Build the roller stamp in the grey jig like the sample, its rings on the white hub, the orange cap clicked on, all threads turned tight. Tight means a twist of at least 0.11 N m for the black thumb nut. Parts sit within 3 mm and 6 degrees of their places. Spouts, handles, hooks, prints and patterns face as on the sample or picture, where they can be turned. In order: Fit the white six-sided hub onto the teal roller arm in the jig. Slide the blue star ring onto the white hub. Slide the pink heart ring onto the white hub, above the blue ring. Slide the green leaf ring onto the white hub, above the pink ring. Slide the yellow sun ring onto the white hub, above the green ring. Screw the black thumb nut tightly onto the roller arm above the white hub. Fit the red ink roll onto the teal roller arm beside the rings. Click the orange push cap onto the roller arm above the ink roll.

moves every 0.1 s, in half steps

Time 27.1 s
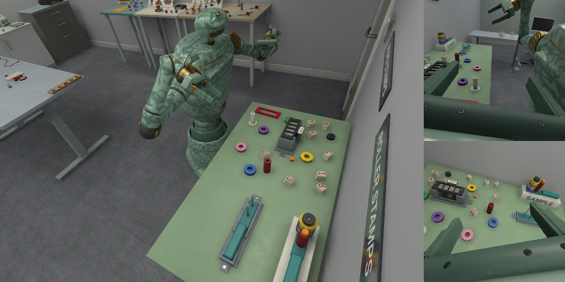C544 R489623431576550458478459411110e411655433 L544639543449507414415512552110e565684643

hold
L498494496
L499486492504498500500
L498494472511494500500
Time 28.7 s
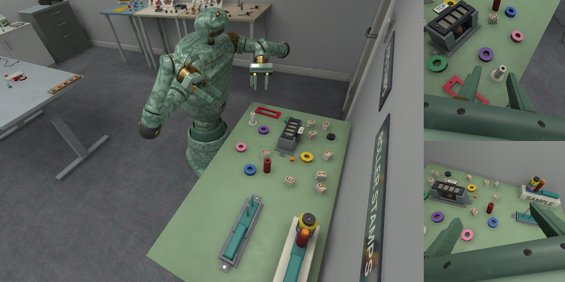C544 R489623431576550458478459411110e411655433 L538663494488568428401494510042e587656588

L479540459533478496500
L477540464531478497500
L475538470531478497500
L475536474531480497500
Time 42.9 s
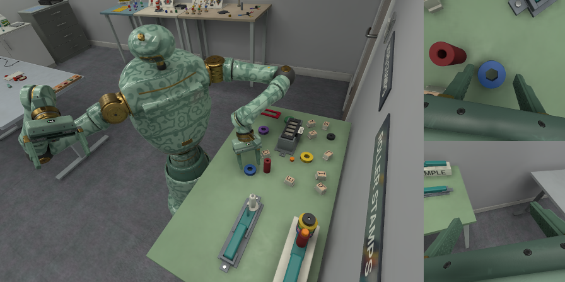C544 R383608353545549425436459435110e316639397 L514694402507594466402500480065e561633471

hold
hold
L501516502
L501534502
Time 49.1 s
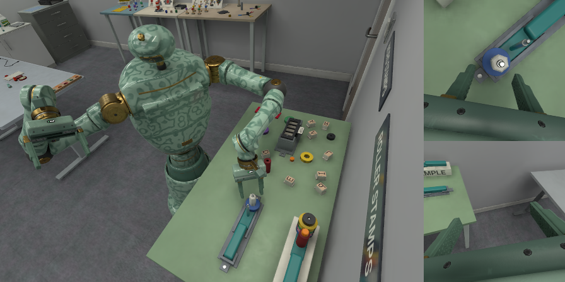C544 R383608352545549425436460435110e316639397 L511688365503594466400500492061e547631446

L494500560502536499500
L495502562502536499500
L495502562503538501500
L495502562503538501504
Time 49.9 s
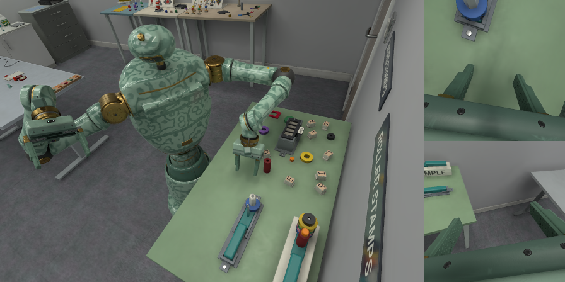C544 R383608353545549425436460435110e316639397 L508688392485594470411501546065e560630467

L497500561502538499500
L495502562502536499500
L495502562502536499500e513488543
L496500563502536499500
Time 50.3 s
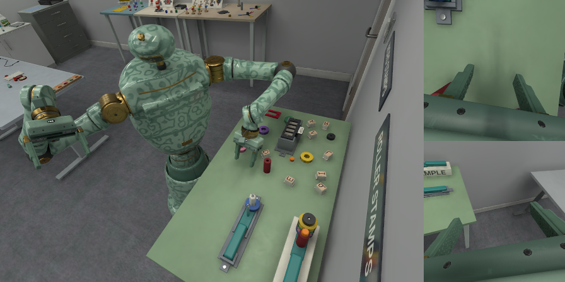C544 R383608353545549425436459435110e316639397 L508689405478594476428501569065e563629477

L496498563502538499500
L496502563503538501500
L497502561502536499500
L498500563502536499500
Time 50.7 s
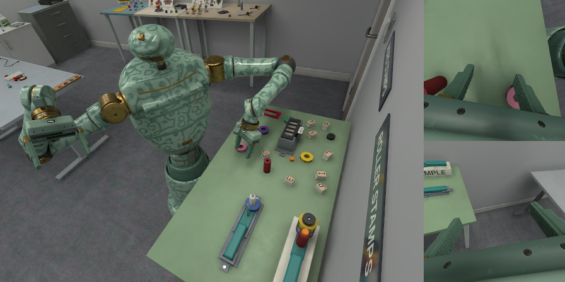C544 R384608353545549425436459435110e316639397 L507689419473595483450501587065e565628486

L496500563502536499500
L498502563502536499500
L497504556502534499500
L497508547503528501500
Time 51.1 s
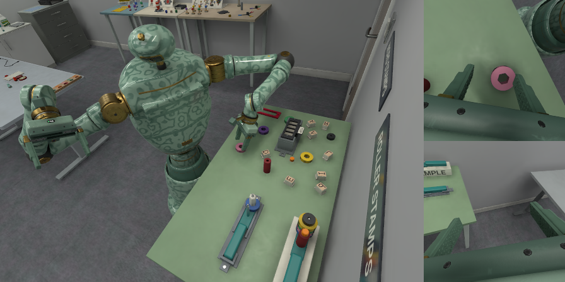C544 R383608353545549425436459435110e316639397 L506689432470595492475501597065e565627495

L500520533503518501500
L500530520502510499500
L501522506
L499506503500502500500
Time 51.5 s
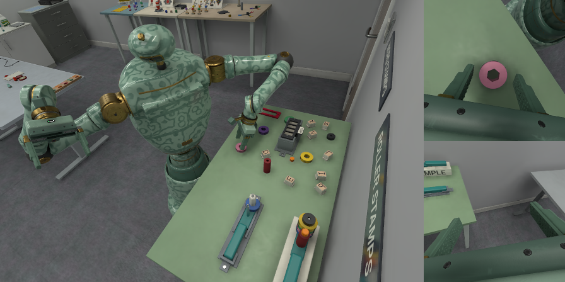C544 R383608353545549425436459435110e316639397 L506694437469595496485500599065e565629497

hold
L500498500
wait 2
L500500500
L502500499
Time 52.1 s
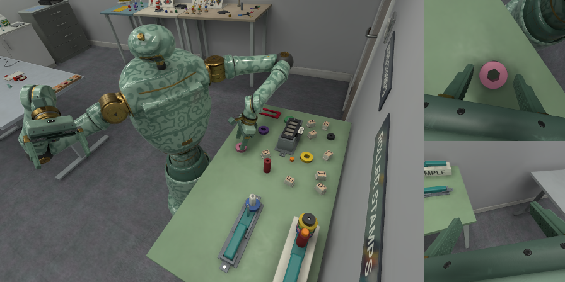C544 R383608353545549425436459435110e316639397 L506694437469595495485500599065e565629498

hold
hold
hold
L502518504
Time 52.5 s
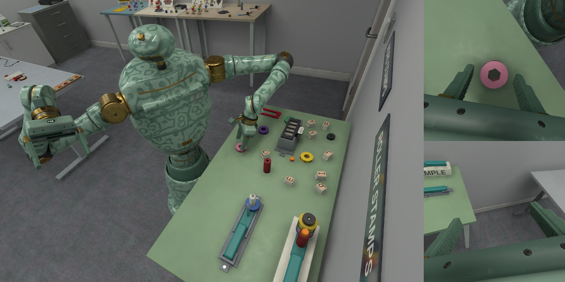C544 R383608353545549425436459435110e316639397 L507694437469595495485500599065e565629498

L505536506
L504540505
L503536501
L500522500
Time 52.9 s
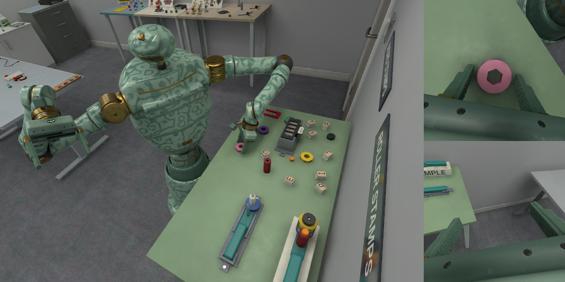C544 R383608353545549425436459435110e316639397 L507702437469595496485500599065e565632498

hold
hold
L501498502500500500483
hold
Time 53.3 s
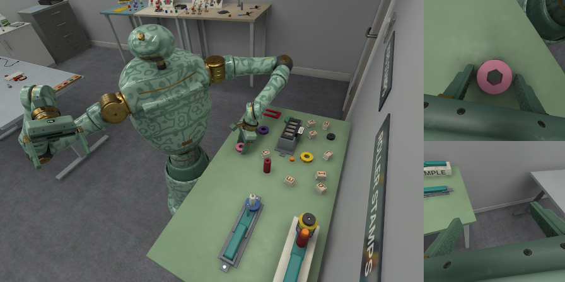C544 R383608353545549425436459435110e316639397 L507702437469595495485500599052e565633498

hold
hold
hold
L498500501500500500496
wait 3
L501476497
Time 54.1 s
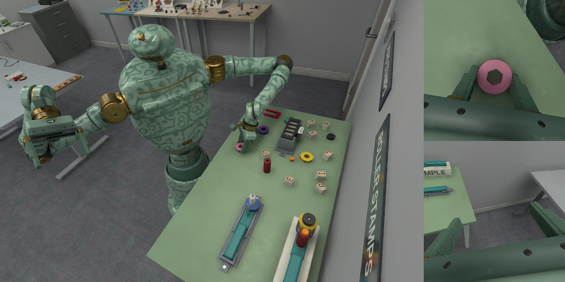C544 R383608353545549425436459435110e316639397 L507702437469595496485500599051e565633498

L500450489500496500500
L500434465500488500500e501472478
L501432438500482500500e500472456
L501444416500476500500e499476439
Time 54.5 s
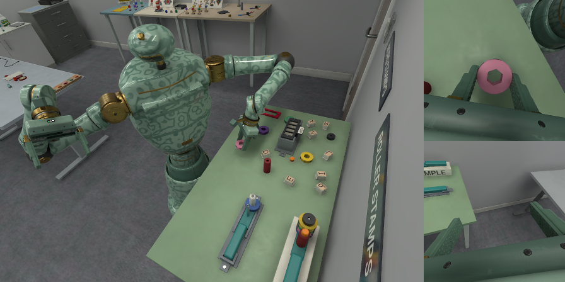C544 R383608353545549425436459435110e316639397 L508688427470595493475500597051e565628493

L501460401498470501500
L504470393498466501500
L505474390498466501500
L503476391497466499500
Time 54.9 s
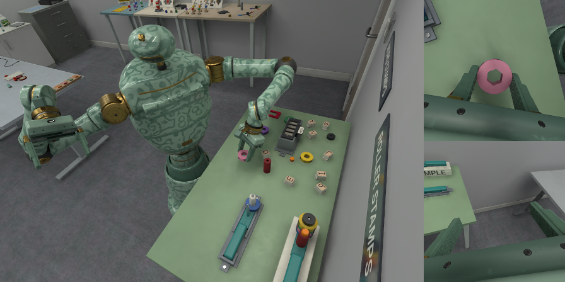C544 R383608353545549425436459435110e316639397 L508682404472595486452499588051e563625476

L503478391497466499500
L505478390497466499500
L505478390497466499500
L506478392497466499500
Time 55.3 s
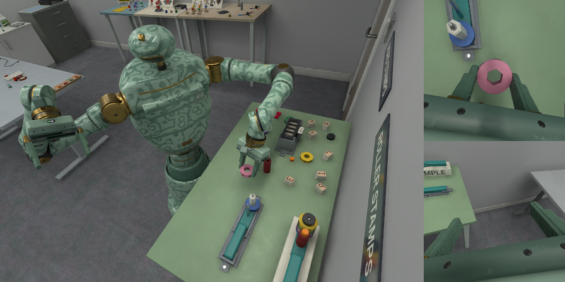C544 R383608353545549425436459435110e316639397 L509678380477595479431499573051e556623458

L508478396497466499500
L507482409497472499500
L505488428497478499500
L505498447497482499500
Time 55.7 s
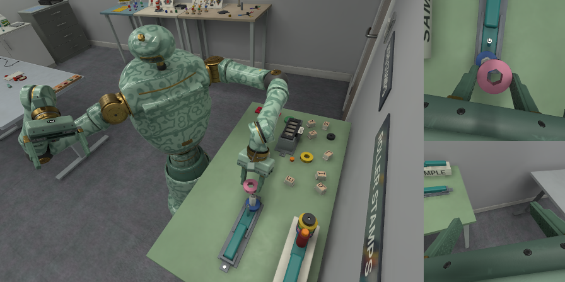C544 R383608352545549425436459435110e316639397 L510675361481595475418499558051e546622445

L503506463497488499500
L503506481
L502502495500498500500
L501500502
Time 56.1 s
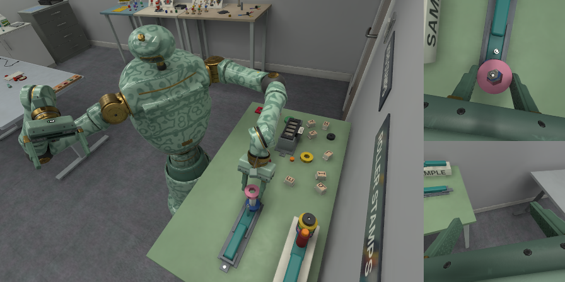C544 R383608353545549425436459435110e316639397 L510676358483595474416500554051e543622441

hold
hold
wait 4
L501512502
L503524503
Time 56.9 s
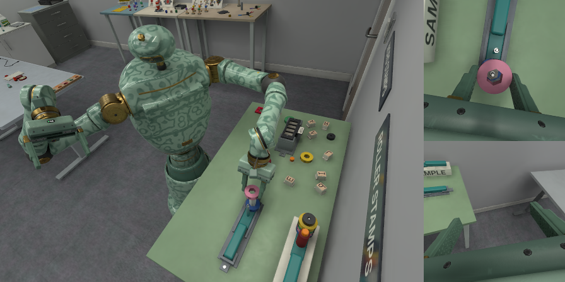C544 R383608353545549425436459435110e316639397 L510678358483595474416500554051e543623441

L503526501
L503522501
L501520502
L501522502
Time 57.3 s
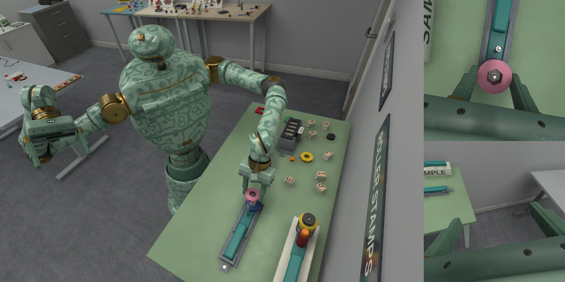C544 R383608352545549425436460435110e316639397 L511683358483595474416500554051e544626442

L502530499
L502538499
L500538500
L501534502
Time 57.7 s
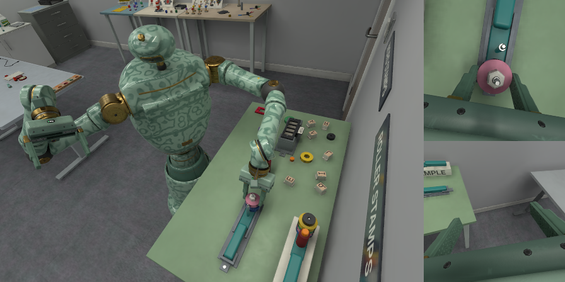C544 R383608352545549425436459435110e316639397 L511691358482595474416499554051e543630441

L501524502
L500516500
hold
hold
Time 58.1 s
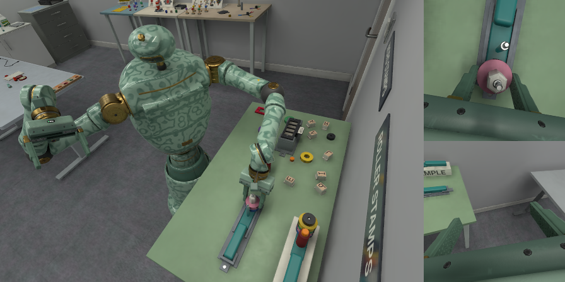C544 R383608352545549425436459435110e316639397 L511694358482595474416499554051e543632441

hold
hold
L501498502500500500510
hold
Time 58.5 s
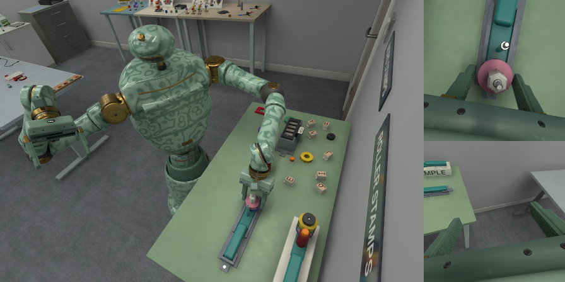C544 R383608352545549425436459435110e316639397 L511694358482595474416499554061e543632441

hold
L500500500
L500496500
L501478506
L507458515500498500500
L519450537500494500500
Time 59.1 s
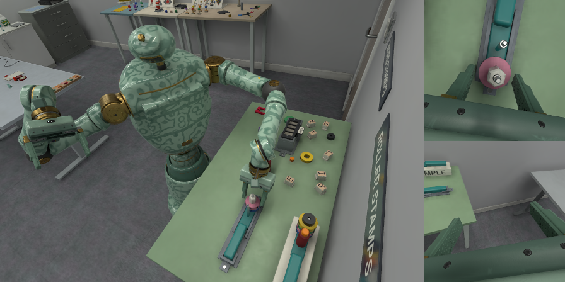C544 R383608352545549425436460435110e316639397 L511689359483595473416500554061e544630443

L533454562500488500500
L542470582500484500500
L547484593500484500500
L551492598501484502500
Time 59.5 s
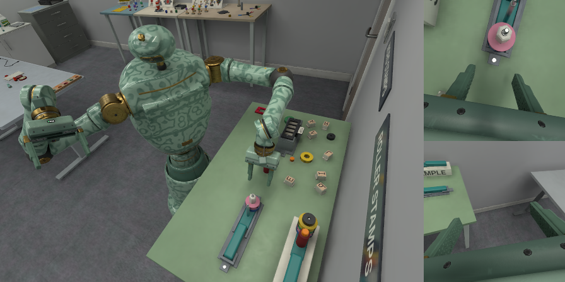C544 R383608352545549426436460435110e316639397 L520682375486595471411501545061e556625459

L551494598501482502500
L551494598500482500500
L551492598502482499504
L551492598503482501500
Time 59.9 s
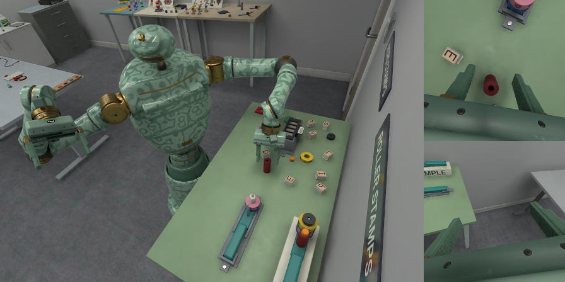C544 R383608353545549426436460435110e316639397 L531680396490594469405501532065e564625481

L551494598501484502500
L552494600501484502500
L552492600500482500500
L549492599500482500500
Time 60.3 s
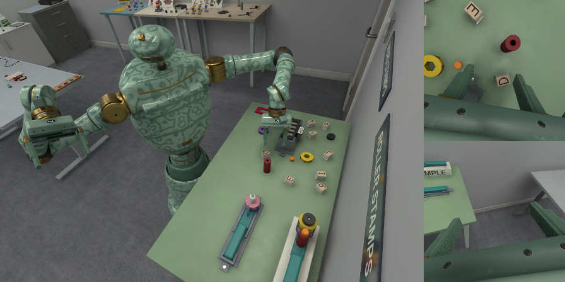C544 R384608353545549426436460435110e316639397 L543679417494594467402500520065e565626506

L549492599501482502500
L551494598501482502500
L553494597502484499500
L552492600502484499500
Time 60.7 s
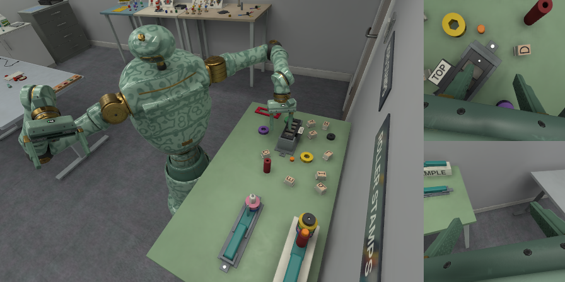C544 R383608353545549425436460435110e316639397 L554677438498594467400500507065e558627529

L551492598501482502500
L549498599501482502500e444512585
L550502596500482500500e442518575
L544508583500484500500
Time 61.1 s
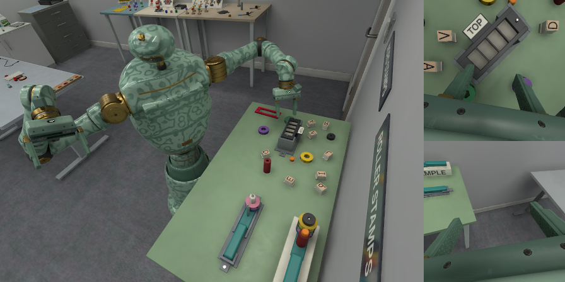C544 R383608353545549425436459435110e316639397 L565676459502594466400500493065e546629548

L537516571500488500500
L531526558500490500500
L528534551502490499500
L521544541502492499500
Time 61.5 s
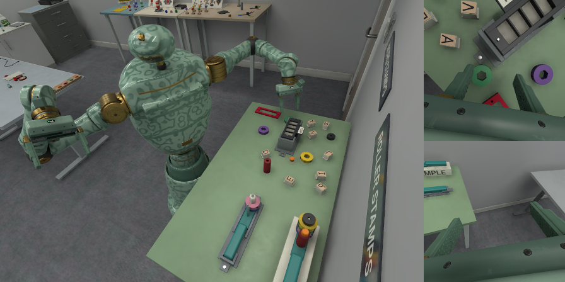C544 R383608353545549425436459435110e316639397 L572681473505594467401500485065e537630556

L516552530500494500500e482512515
L511554519e492514506
L505548511e499508498
L502528504
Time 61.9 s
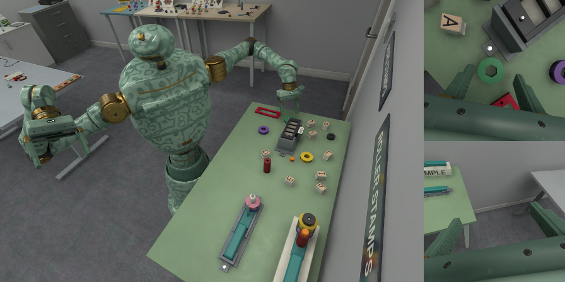C544 R383608353545549425436459435110e316639397 L575693477505594467402499482065e535632558

L500508500
hold
hold
L502506499502504499500
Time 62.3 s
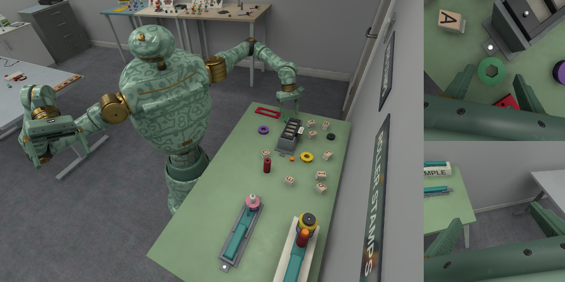C544 R383608353545549425436459435110e316639396 L575694477506594467402500482065e535632558

L505516496502510499500
L505524496500510500500
L503528497498508501500
L501528497
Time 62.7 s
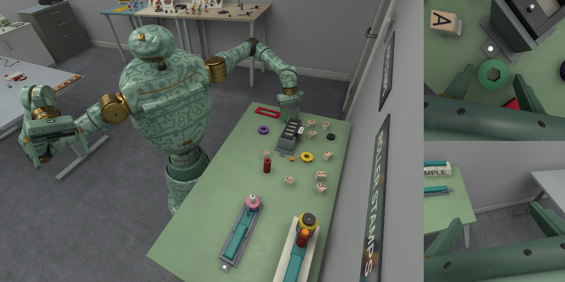C544 R383608353545549425436459435110e316639396 L575699477503594467401499489065e537632556

L500526500
L501516502
hold
hold
